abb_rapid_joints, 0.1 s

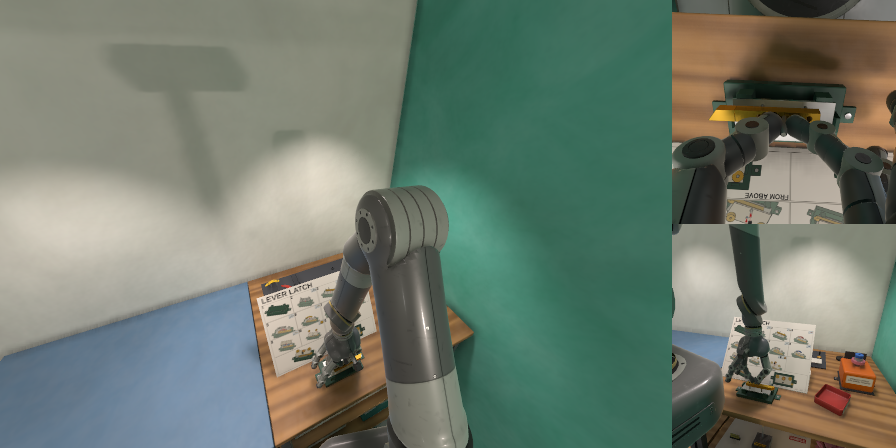R joints -4 27 8 139 -22 19 -82, 397 62 89, -1 -2 -100, -26 97 -2, 1, tips 0 -13 176, 30 97 176, 0 11 178, -30 94 177. Torso joints 820. Base. Camera 27 143 909, 82 -13 -56, -15 -99 0
MoveAbsJ [-3.9,26.5,8.0,138.9,-22.3,18.6,-81.6], vmax, fine, tool0;
g_MoveTo 0.8;
Set_thumb [0.0,-13.2,176.0];
Set_index [30.3,97.5,175.6];
Set_middle [0.0,10.9,177.9];
Set_ring [-30.3,94.5,176.6];
Set_torso [820.4];
Set_base [0.0,0.0,0.0];

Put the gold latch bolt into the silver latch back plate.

MoveAbsJ [-4.5,27.0,7.4,138.9,-22.5,17.8,-81.1], vmax, fine, tool0;
g_MoveTo 0.0;
Set_thumb [0.0,-2.8,171.9];
Set_index [30.3,98.0,175.5];
Set_middle [0.0,-3.1,171.6];
Set_ring [-30.3,94.4,176.7];
Set_base [0.1,0.0,0.0];
